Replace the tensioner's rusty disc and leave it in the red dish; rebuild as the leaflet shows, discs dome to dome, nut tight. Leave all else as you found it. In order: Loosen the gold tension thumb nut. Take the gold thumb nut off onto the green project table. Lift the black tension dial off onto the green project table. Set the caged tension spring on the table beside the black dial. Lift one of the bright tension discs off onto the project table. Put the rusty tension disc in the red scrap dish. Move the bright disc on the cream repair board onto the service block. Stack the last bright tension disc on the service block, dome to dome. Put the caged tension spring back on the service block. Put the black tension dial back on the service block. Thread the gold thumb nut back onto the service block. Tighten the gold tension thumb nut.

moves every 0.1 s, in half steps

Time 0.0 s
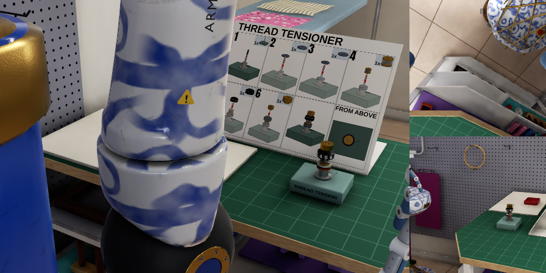C525 R563590361500600500410500544142t500418647i571541647m429541647e499483340

hold
B502503500
B506512499
B511523497
B516534495
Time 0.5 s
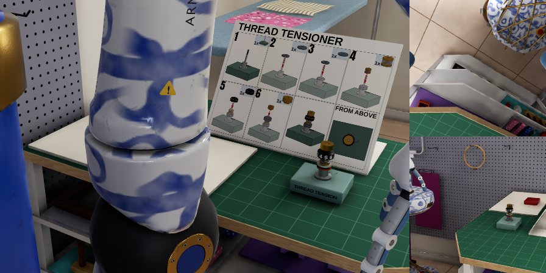C525 R559590367500600500411500545142t500418647i571541647m429541647e495483344

B521543494
B524550494
B527556493
B528559493
B529559492
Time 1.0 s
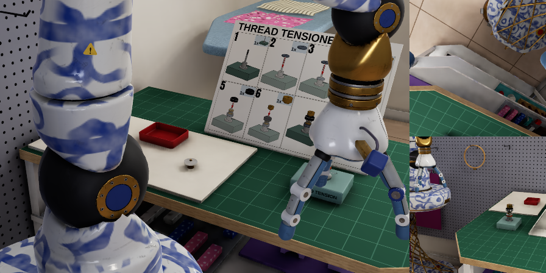C525 R541590390500600500412500547142t500418647i571541647m429541647e478483367

B528557493
B525552493
B521545494
B517536496
B513525497
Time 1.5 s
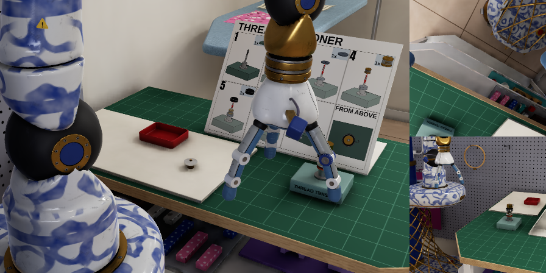C525 R526590410500600500413500549142t500418647i571541647m429541647e462483390

B507513498
hold
hold
hold
R500500503500504500500
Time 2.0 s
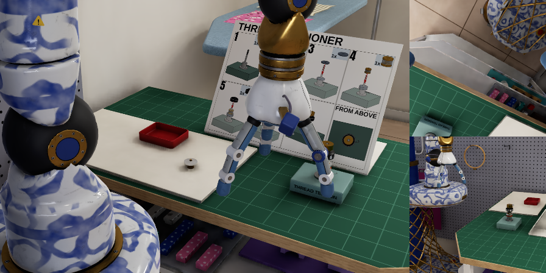C525 R525590411500600500413500549142t500418647i571541647m429541647e460483393

R504500505500524500500t500506500i495497500m505497500
R507500510500546500500t500512500i490494500m510494500
R512500521500562500500t500511500i490494500m510494500
R516500532500568500500t500509499i491495499m509495499
R522500544500576500500t500506500i491495500m509495500
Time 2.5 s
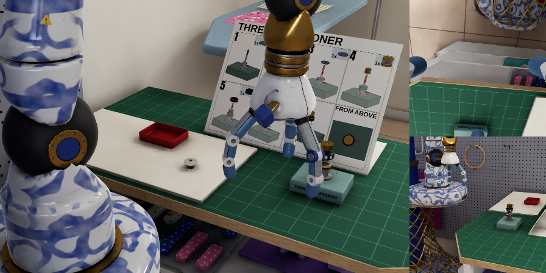C525 R528590416500600499446500584117t500432647i558533647m442533647e463483396

R526500552500582500500t500505500i490495500m510495500
R532502558501586498500t500506500i490494500m510494500
R534502562501590498500t500507500i490494500m510494500
R535502568502596501500t500508500i490494500m510494500
R537502572502600501500t500508500i490494500m510494500
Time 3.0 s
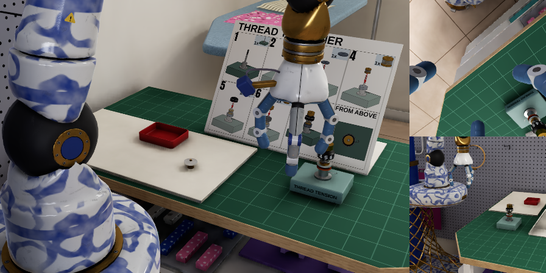C525 R536591431499600499517501599091t500442647i544525647m456526647e472485405

R540504574501602498500t500508500i490494500m510494500
R540504574501606498500t500508500i490494500m510494500
R538504573501608498500t500508500i489494500m511494500
R538506573501610498500t500511500i490494500m510494500
R538506570501612498500t500512500i495497500m505497500
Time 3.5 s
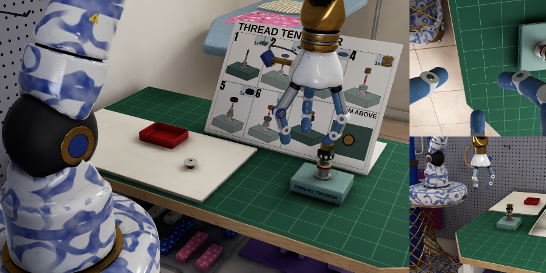C525 R547592452499600499595501532055t500457647i528516647m472516647e481492420

R536506566501612498500t500512500i496498500m504498500
R534508562501612498500t500509500i499500500m501499500
R531508560501612498500t500507498i488493496m512493496
R529508556501612498500t500502500i499499500m501500500
R528508550501612498500t500505499i495497498m505498498e507542558
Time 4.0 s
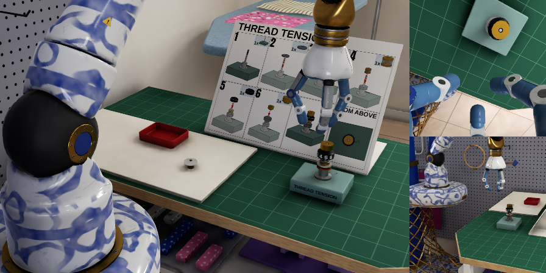C525 R555594468499600499576500436037t500469646i521512646m479512646e486502436

R525510543501610498500t500502501i505503502m495503502
R522510541501606498500
R518510533501604498500i504502501m496502501
R516510529501602498500
R514508525500598500500
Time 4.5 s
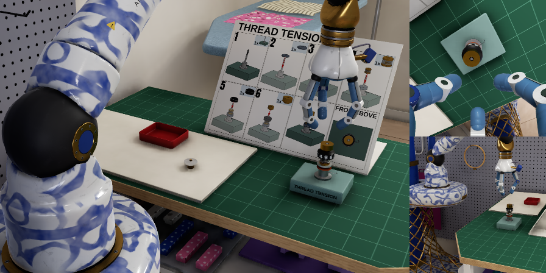C525 R561597478500600500491500400042t500471647i525514647m475515647e488512448

R511508523500594500500
R509508519500588500500
R508508513500584500500
R506506509501580498500
R504506508501574498500
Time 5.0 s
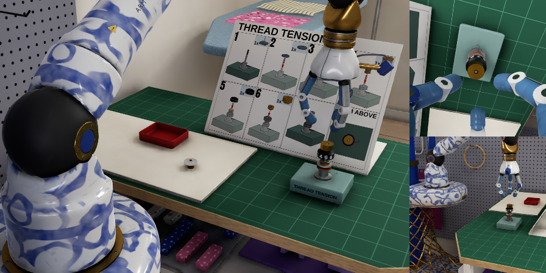C525 R563599482500600500423500436042t500471647i525514647m475515647e488519453

R501504506500566500500
R503502502500556500500e492524521
R502500501500534500500
R499500502
hold
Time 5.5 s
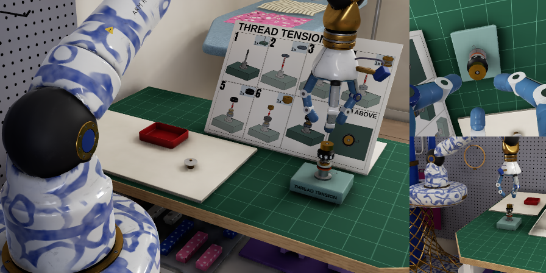C525 R563599482500600500407500465042t500471647i525514647m475515647e487523457

hold
R501514498500500500500
R505528496
R505540496
R504542498
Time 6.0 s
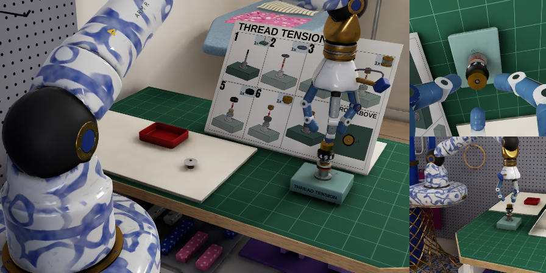C525 R564606482500600500407500464042t500471647i525514647m475515647e488525458

R503538500
R500530500
R498522499
R500514500
R500506500
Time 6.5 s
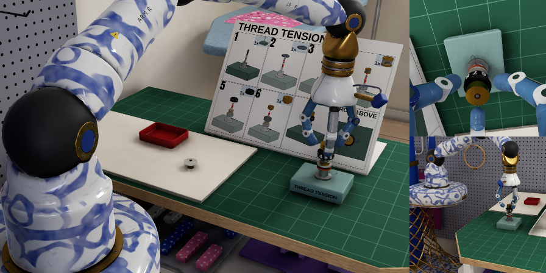C525 R564612482500600500407500464042t500471647i525514647m475515647e489528459

R500502500
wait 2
Rt500505500i496498500m504498500
R500498500500498500500
Rt500505500i496498500m504497500
R500500500500498500500t500505500i496498500m504497500
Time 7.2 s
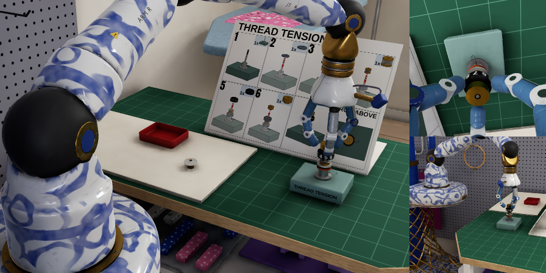C525 R564612482500600500407500464033t500476647i522512647m478513647e489528459

Rt500505500i496498500m504497500
R500500500500498500500t500505500i496498500m504498500
Rt500505500i496498500m504498500
R500500500500498500500t500500499i496498500m504498500
R500500500500498500500t500500499i496497500m504498500
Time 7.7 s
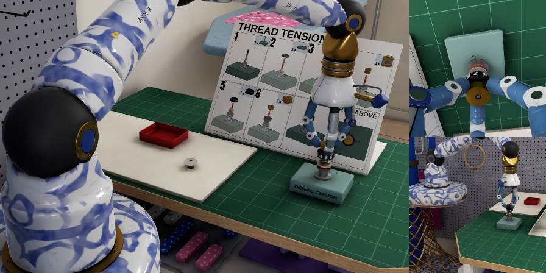C525 R564612482500600500407500462022t500481647i517510647m483509647e489528459

R498500499500490500500t500502499i499499499m501500499
R500498500500454500500t500508498i494497497m505497497
R501500498500414500500t500512496i489494494m511494494e507490490
R500498500500392500500t500513495i487491493m514493493
R498498499500388500500m515493493
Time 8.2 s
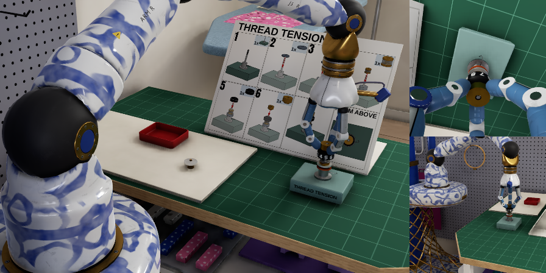C525 R564612482500600500439500420019t500483647i515510646m484508646e490526457

R501498498501388498500t500511495m514494493
R501498498501388498500i487491493
R501498498500390500500
R501498498500390500500
R501498498500388500500
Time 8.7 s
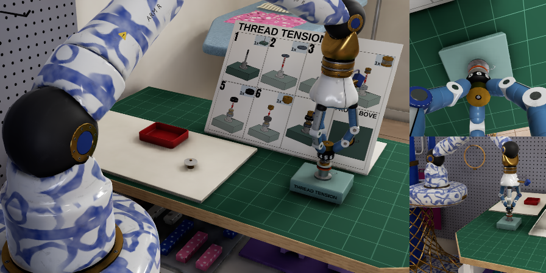C525 R564612482500600500536500407019t500483647i515510646m485508646e493522452

R501498498500388500500
R503498500500388500500
R502498501500388500500e512492484
R503498500500390500500
R503498500502390501500i488490493m514495493
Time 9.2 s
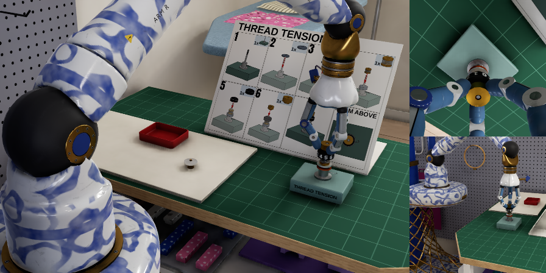C525 R564612482500600499598500482019t500483647i515510646m485508646e497519447

R502498501502388501500
R500498500500388500500
R500496500500390500500
R500496500500390500500
R500498500500388500500
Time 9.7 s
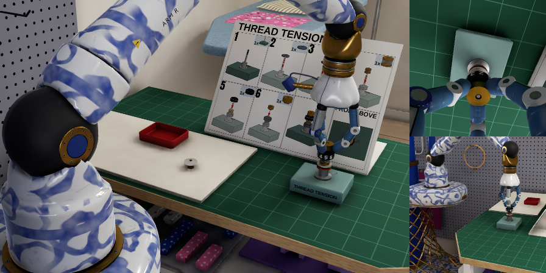C525 R564612482500600500567500574019t500483647i516509647m485509646e502517441

R500498500500388500500
R500498500500388500500
R500496500500388500500
R501496498500390500500
R500498497500390500500
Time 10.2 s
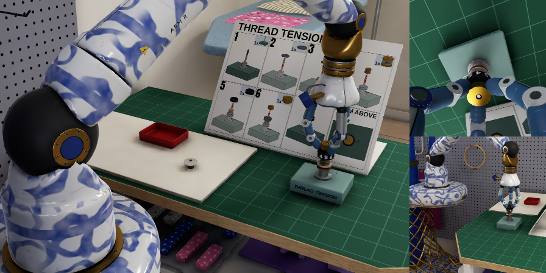C525 R564612482500600499481501598019t500483647i516509647m485509646e506516436

R500498497500388500500
R500498497500388500500
R500498497500390500500
R500498497500390500500
R500498497500388500500e512502484
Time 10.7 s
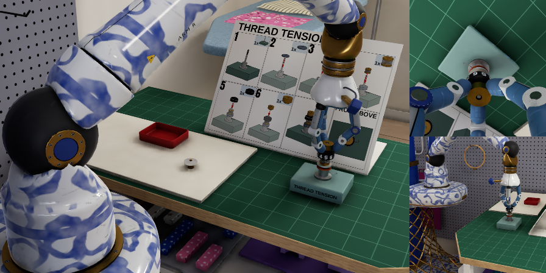C525 R564612482500600500403500526019t500483646i516510647m485509646e510517430

R501498496500388500500
R501498496500388500500i486490492m514493493
R502498494500396500500
R502498494500434500500
hold
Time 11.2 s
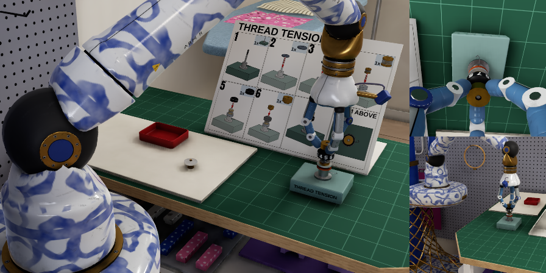C525 R564612482500600500420500440019t500483646i515510646m484508646e514518426

hold
hold
R500500500500500500500
Ri488489493m515495493
hold
hold
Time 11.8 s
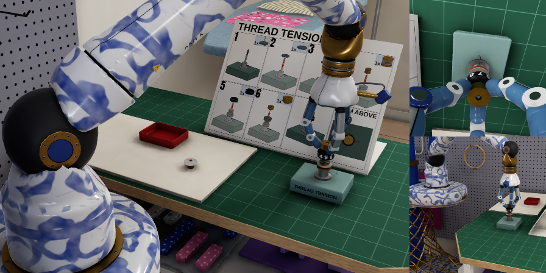C525 R564612482500600501421500438019t500483646i515510647m484509646e514518426

R500500500500500500500
hold
hold
hold
R502498497500502500500t500507497i491493495m510496495
R502498494498504499500t500502499i497498499m503499499
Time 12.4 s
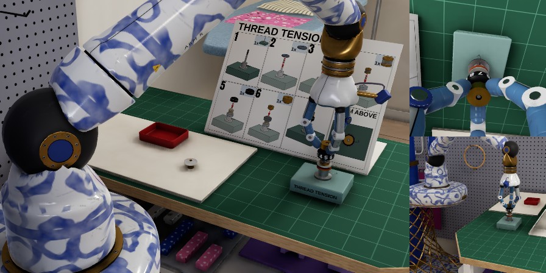C525 R564612482500600501421500439019t500483646i516509647m485509646e514518426

R502498494498504499500t500499500i501500500m499500500
R502498497500510500500t500499500i501501500m499501500
R502498497500548500500t500499500i502501500m499501500
R498498499500588500500t500498499i503501500m500501499
R500500500500608500500t500494499i505503500m497502499
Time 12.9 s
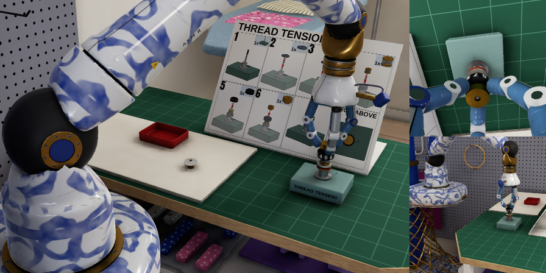C525 R564612482501600500405501469025t500480647i518511647m481511647e512517427

R500500500500612500500t500494500m495503499
R500500500500612500500m496502500
R499498502500612500500
R499500502500612500500i501500500
R500500500500612500500m500499500
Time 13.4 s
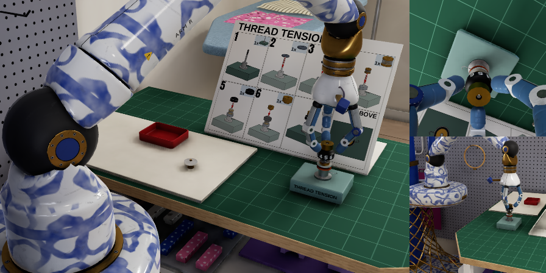C525 R564612482501600500424501565035t500475647i522513647m477513646e508516433

R500500500502610501500
R499498502502610501500
R500498500499612502500
R500500500499612502500
R500500500500612500500
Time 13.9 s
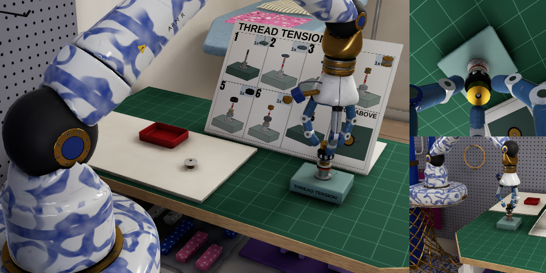C525 R564612482500600500516500599035t500475647i522513647m477512646e504516438

R498500499500612500500
R499500502500612500500
R500500500500612500500
R500500500500610500500
R498500499500610500500e481508526
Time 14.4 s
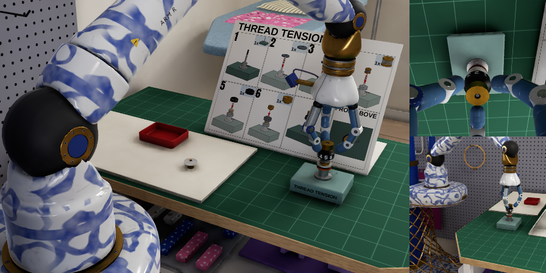C525 R564612482500600500593500538035t500475647i522513647m477512646e500517443

R500500500500612500500
R499500502500612500500
R500500500500612500500
R500500500500612500500
R500500500500612500500
